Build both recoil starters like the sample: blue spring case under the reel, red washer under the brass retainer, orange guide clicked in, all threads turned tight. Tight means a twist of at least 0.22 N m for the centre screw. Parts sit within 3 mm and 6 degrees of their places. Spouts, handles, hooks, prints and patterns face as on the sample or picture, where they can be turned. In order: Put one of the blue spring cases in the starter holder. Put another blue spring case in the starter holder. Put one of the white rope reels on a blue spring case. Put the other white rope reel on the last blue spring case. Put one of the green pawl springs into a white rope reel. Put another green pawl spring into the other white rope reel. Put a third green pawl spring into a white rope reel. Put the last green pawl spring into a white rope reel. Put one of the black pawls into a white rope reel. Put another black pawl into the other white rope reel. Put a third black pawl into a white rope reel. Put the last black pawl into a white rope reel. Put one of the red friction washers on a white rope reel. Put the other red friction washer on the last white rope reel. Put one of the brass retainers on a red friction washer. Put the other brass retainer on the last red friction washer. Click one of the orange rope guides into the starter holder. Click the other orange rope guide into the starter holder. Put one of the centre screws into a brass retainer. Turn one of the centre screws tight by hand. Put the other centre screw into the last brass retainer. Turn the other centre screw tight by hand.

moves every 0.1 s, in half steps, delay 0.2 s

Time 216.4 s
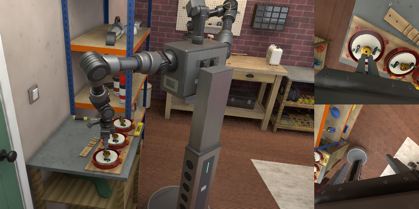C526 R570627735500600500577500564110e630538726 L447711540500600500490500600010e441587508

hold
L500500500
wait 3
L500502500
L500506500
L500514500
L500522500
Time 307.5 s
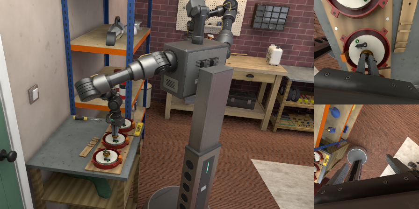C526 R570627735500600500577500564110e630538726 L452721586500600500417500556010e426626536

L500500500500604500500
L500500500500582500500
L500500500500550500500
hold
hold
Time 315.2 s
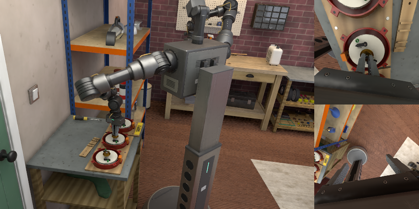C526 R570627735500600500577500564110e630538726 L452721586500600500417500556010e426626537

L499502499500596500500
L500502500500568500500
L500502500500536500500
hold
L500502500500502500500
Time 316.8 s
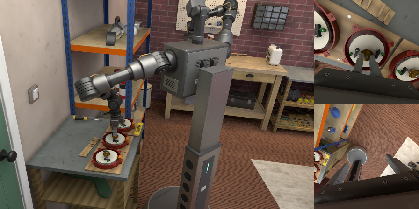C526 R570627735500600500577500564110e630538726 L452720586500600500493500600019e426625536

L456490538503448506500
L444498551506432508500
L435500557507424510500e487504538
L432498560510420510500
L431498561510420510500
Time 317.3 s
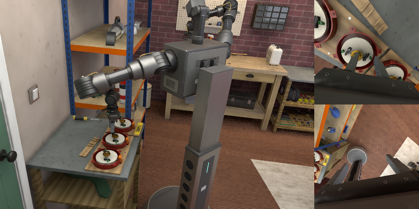C526 R570627735500600500577500564110e630538726 L444716593496600501461497592044e424625540

L432500560511420508500
L431500561511418508500
L432500560514418508500
L434500561517420508500
L432500560518420507500
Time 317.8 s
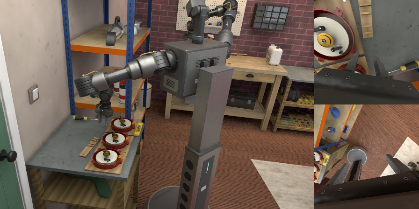C526 R570627735500600500577500564110e630538726 L427716607487599504413487547044e421627550

L431498561520420508500
L431498561521420507500
L432500560521422507500
L432500560523422506500
L434500561525422506500
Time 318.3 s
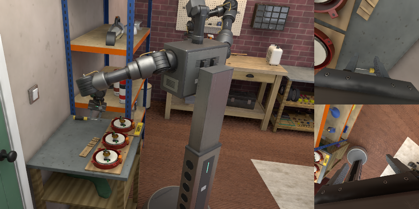C526 R570627735500600500577500564110e630538726 L411716622478597506404479481044e420630560

L432498560525422506500
L432500560528424506500
L432502560528424506500
L434506558530426504500
L436514558530428504500
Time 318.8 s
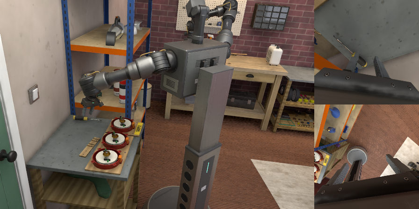C526 R570627735500600500577500564110e630538726 L395716636469595509437487424044e421634571

L439522552530434504500
L451530544525446503500
L460532534520458503500
L473528524514470503500
L483520514510482501500
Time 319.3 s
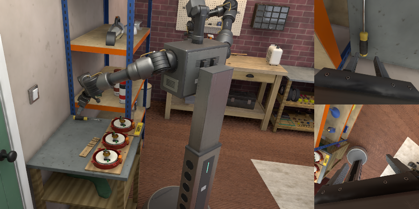C526 R570627735500600500577500564110e630538726 L380720649462592511488507401044e424640583

L492510506504492501500
L497504503
L501500501501500501500
hold
hold
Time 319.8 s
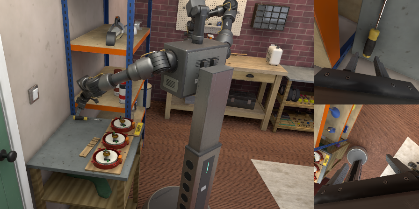C526 R570627735500600500577500564110e630538726 L376724652459591511503514401044e426642588

hold
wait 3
L500504500
L500510500
L500522500
L500528503
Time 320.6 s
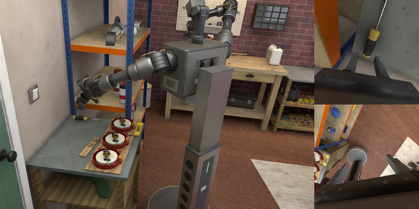C526 R570627735500600500577500564110e630538726 L376724653459590512503514401044e426643587

L501534501
L501532501
L500528500
L500524500
L499518499
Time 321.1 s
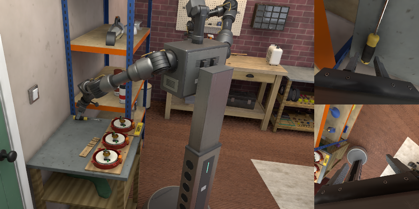C526 R570627735500600500577500564110e630538726 L376731653459591512503514401044e428645590

L501512499
L500506500
hold
hold
L500500500
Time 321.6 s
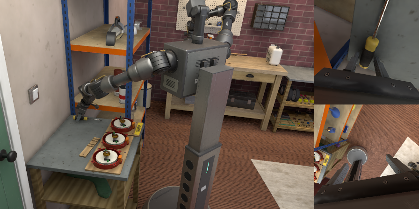C526 R570627735500600500577500564110e630538726 L376735653459590512503514401044e429647591

L500500500500500500482
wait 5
L500500500500500500490
hold
hold
L500494500
L501486499
L500468494500502503500
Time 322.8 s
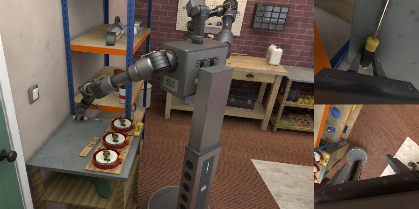C526 R570627735500600500577500564110e630538726 L376735653459590512503514401033e429647591

L501448487501502504500
L503430472504504510500
L507420453506506517500
L511418429509510525500
L515416414510512533500
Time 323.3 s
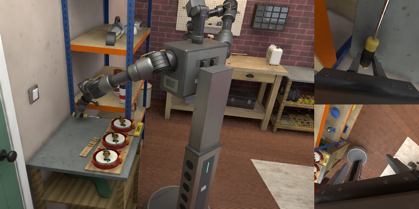C526 R570627735500600500577500564110e630538726 L376726651456589513501515401033e426644584

L524416402510512535500
L530418402511512537500
L532424411511512534500
L531432418509510531500
L531438426507508530500
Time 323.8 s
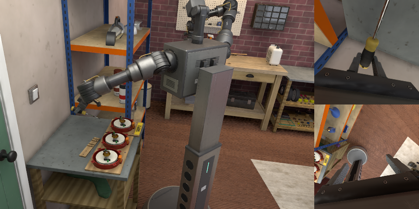C526 R570627735500600500577500564110e630538726 L381706631437574524488521403033e424634550

L530446431507508527500
L528450435506506525500
L528450438506506525500e525500455
L531446435507506527500e531518458
L534444429506506528500e534528463
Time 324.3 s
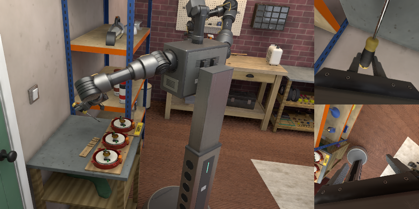C526 R570627735500600500577500564110e630538726 L388692614424556534476523406033e428622529

L534444426506504531500
L528454438504502527500
L523468452503500520500
L517478466501500516500e524520479
L520482469503500514500e537524463
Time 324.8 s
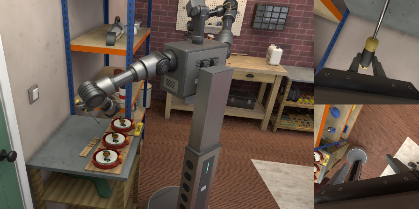C526 R570627735500600500577500564110e630538726 L397680598416538540466522408033e435625520

L520480469503502514500e545520455
L521478465503502514500e545512455
L525480463503502514500e551512452
L534484452504502518500e566518445
L542486441504502524500e580520439
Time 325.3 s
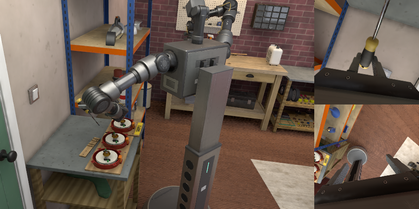C526 R570627735500600500577500564110e630538726 L401674590413528541463519409033e442628512

L554488429506504528500e593516435
L569492414506504534500e617518430
L585498401507504538500e653520423
L596500392509504542500e681522429
L599500392509502542500e696520444
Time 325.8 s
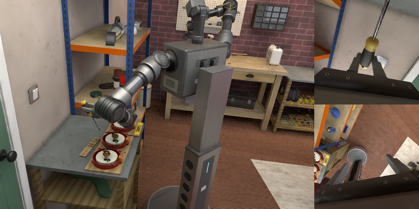C526 R570627735500600500577500564110e630538726 L412671576411509544457515411033e462632498

L600500397509502540500e704520466
L595502405507502535500e699522490
L582508421506502531500e671528512
L566514436506500525500e637534527
L548516457503500517500e592534530
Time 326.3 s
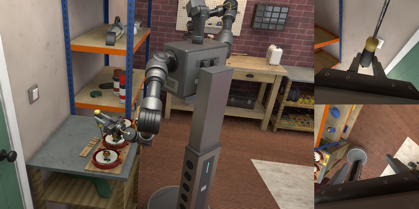C526 R570627735500600500577500564110e630538726 L435671551414477545452506412033e507636486

L528516474501500510500e558526524
L511510489e534516517
L503504497501500501500e520510511
L500500500e510504504
L500500500
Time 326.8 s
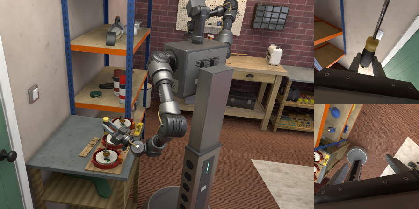C526 R570627735500600500577500564110e630538726 L446675541418465545451502413033e529643492

hold
hold
hold
hold
hold
L500502500
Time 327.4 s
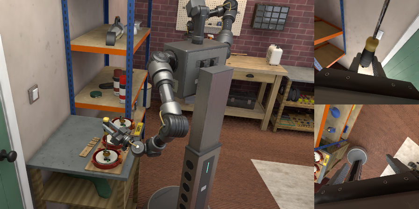C526 R570627735500600500577500564110e630538726 L446675541418465545451502413033e530643492

L500504500
L501510499499498501500
L501514499
L501516501
L500514503
L500514500
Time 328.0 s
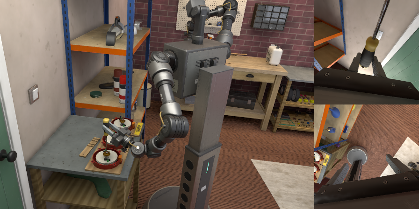C526 R570627735500600500577500564110e630538726 L446676541418465544452501412033e531645493

L500512500
L500508500
L500508500
hold
hold
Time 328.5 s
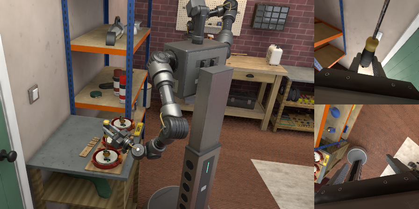C526 R570627735500600500577500564110e630538726 L446679541418464545452501412033e531647495

hold
L497510500501504499500
L499510499501510499500
L497510500501522499500
L499510501500534497500
L499510501500542497500
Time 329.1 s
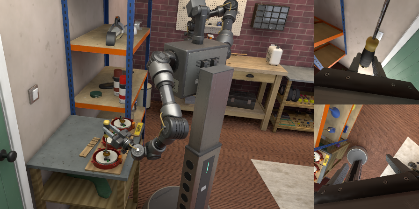C526 R571627735500600500577500564110e630538726 L446679541419464546450501413033e530647495

L499508501500544497500
L499508501499540499500
L501508501499532499500
L500508500500522500500
L500508500500514500500
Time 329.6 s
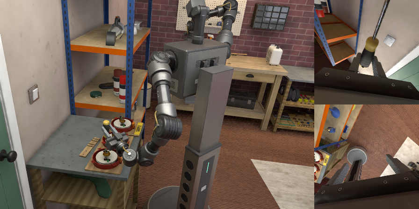C526 R570627735500600500577500564110e630538726 L446679541437464569426501433033e523645492

hold
hold
hold
L499508501499506499500
L499508501499512499500
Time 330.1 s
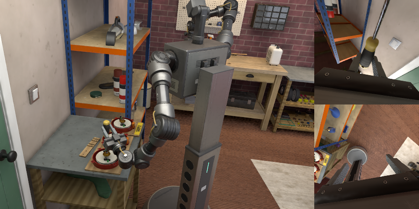C526 R571627735500600500577500564110e630538726 L446679541444464574420501440033e521646492

L499508499499516499500
L499508499500516497500
hold
hold
hold
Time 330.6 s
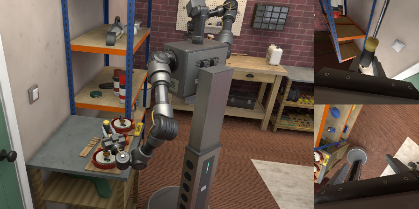C526 R570627735500600500577500564110e630538726 L446679541450464579415501447033e519647492

L500508500500508500500
L500508500499514499500
L500508500499516499500
L500508500499518499500
hold
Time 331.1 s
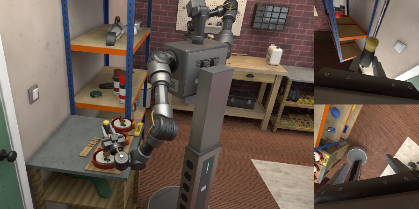C526 R571627735500600500577500564110e630538726 L446679541453464580414501450033e518647492

hold
hold
L501508501497498500500
L500506500497488500500
L500502500499488499500
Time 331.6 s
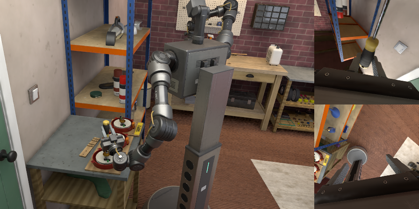C526 R571627735500600500577500564110e630538726 L446679541454464581412502452033e518648493

L499492501499492499500
L499474501
L500456506500498500500
L504460524501494501500
L507470544501486501500e455466480
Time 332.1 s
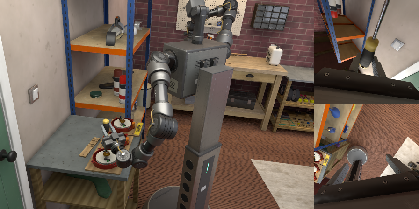C526 R570627735500600500577500564110e630538726 L446676541448465578417501444033e519644490

L509484571501476501500e459484490
L507494592503468500500e475508503
L510500612503464500500e503542520
L513500620500462500500e503564534
L514500619499464499500e513580547
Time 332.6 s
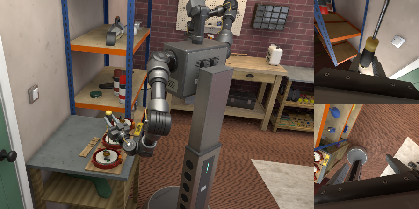C526 R570627735500600500577500564110e630538726 L447671556435463567428501431033e512638487

L513502609499466499500e526588559
L509508590499472499500
L506514574499478499500
L504516547499486499500
L503514528500492500500
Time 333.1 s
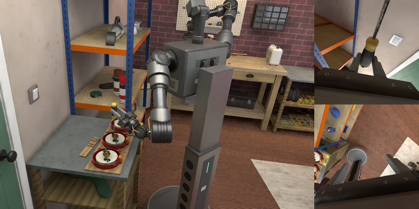C526 R570627735500600500577500564110e630538726 L450672581419464546450501413033e517656499

L503508511
L501504504
L500502500
hold
hold
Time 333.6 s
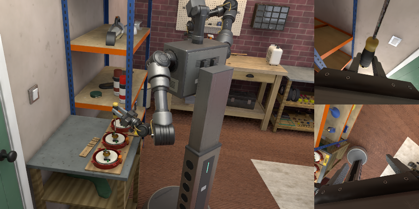C526 R570627735500600500577500564110e630538726 L451675586417464542455501411033e520664506

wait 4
L500502500
L500504500
L500510500
L500514500
L500516500
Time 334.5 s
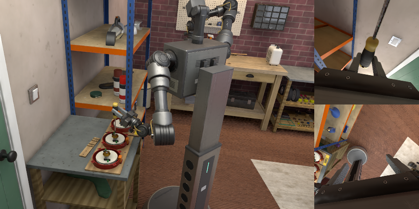C526 R570627735500600500577500564110e630538726 L451675586417464542454501411033e520664506

L500516500
L500514500
L501512499
L500508500
hold
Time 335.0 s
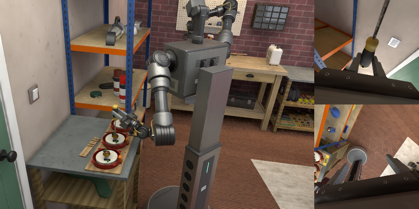C526 R570627735500600500577500564110e630538726 L451679586417464542454501411033e521665507

L499508501
hold
hold
L499508499500504500500
L500508500500510500500
L499508501500522497500
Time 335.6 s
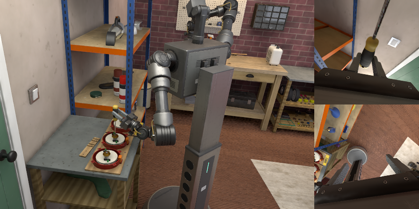C526 R570627735500600500577500564110e630538726 L451679586417464542455501411033e521666508

L499508501500532497500
L499508501500542497500
L500506503499544499500
L500506503499540499500
L501506501499532499500
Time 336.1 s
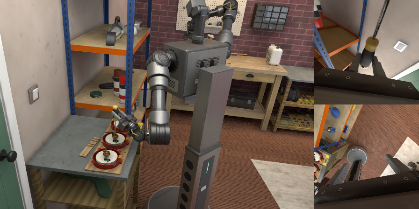C526 R570627735500600500577500564110e630538726 L451679586426463557438501421033e513660501

L501506501499522499500
L501506501499514499500
hold
L500506500500504500500
hold
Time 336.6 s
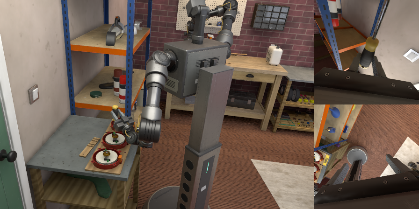C526 R570627735500600500577500564110e630538726 L451679587441464572422501437033e503654496

hold
hold
L501506501499508499500
L501506501499512499500
L501506501499516499500
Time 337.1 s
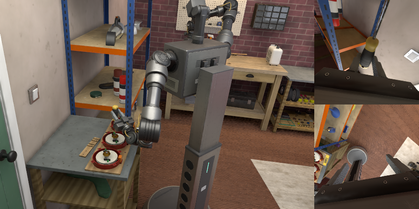C526 R570627735500600500577500564110e630538726 L451679586441464572422501437033e503654496

L500506500499516499500
L501506501499514499500
hold
hold
L501506501499498499500
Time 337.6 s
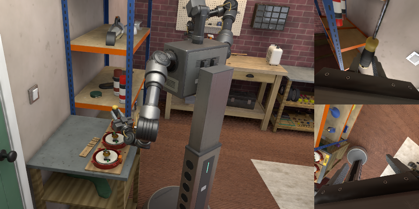C526 R570627735500600500577500564110e630538726 L451679586445464576419501442033e500652496

L500506500499488499500
L500500500500488500500
L500492500499492499500
L499474501
L497458503
L492460509499500496500
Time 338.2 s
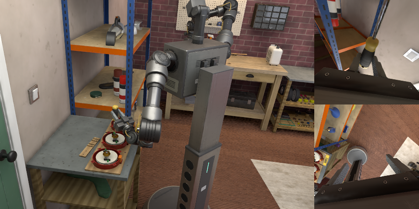C526 R570627735500600500577500564110e630538726 L451679587440464571423501436033e504654497

L482472518496498490500
L466492531491496480500
L451508544487496470500
L439526552484496465500
L434536558484494462500e441514520
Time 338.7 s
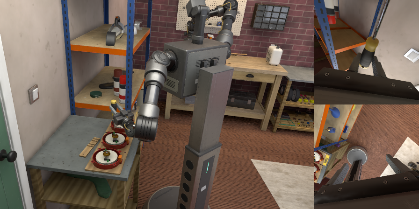C526 R570627735500600500577500564110e630538726 L447672590436471571425504434033e499649494

L432544560483492460500e441526531
L434548561483492458500
L432552560483490458500
L432552560484490459500
L431552561483488460500
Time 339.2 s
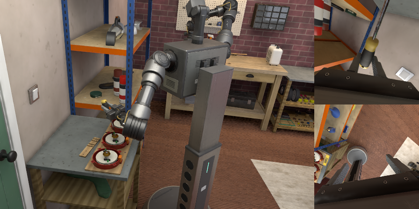C526 R570627735500600500577500564110e630538726 L432680603428501569432518429033e486653499

L432552560482488459500
L432554560482486459500
L432554560483486460500
L432552560483484460500
L431550561483482460500
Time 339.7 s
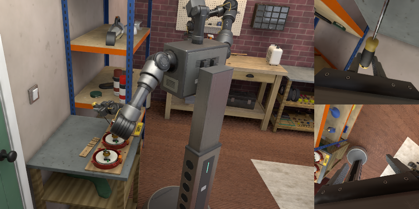C526 R570627735500600500577500564110e630538726 L416693618428534560447529420033e470661513

L431552558482482462500
L431552558482482465500e435512599
L429552557480480463500e458532622
L432550557482478462500e478546644
L435552557482478462500e483542661
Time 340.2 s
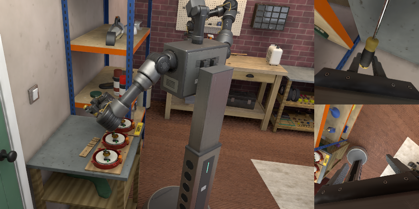C526 R570627735500600500577500564110e630538726 L399706633435562543468530410033e451663533

L441554560482480465500e482524665
L446554557483482469500
L451552550483484475500
L462552535486486480500
L472548526489490486500
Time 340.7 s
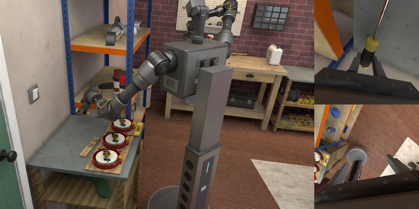C526 R570627735500600500577500564110e630538726 L383718647450584522492522403033e446669569

L483546514494494492500
L490540507
L497534500499498499500
L500526500
L499520499
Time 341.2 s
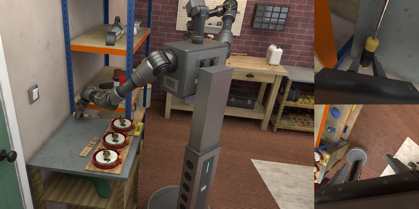C526 R570627735500600500577500564110e630538726 L376729653459590512502514401033e442664587

L500516500
L501510499
L501506499
L501504499
hold
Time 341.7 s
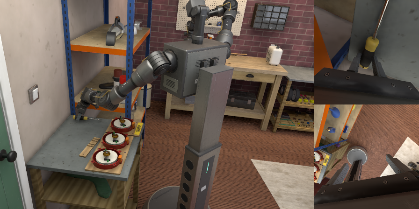C526 R570627735500600500577500564110e630538726 L376734653459590511503514401033e442664588

hold
hold
L500500500500500500511
hold
hold
hold
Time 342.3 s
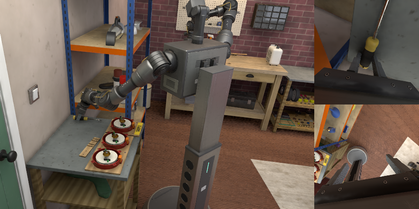C526 R570627735500600500577500564110e630538726 L376735653459590511503514401033e442664588

L500498500
L501496501
L503486500
L506474497
L507458496
L511440497
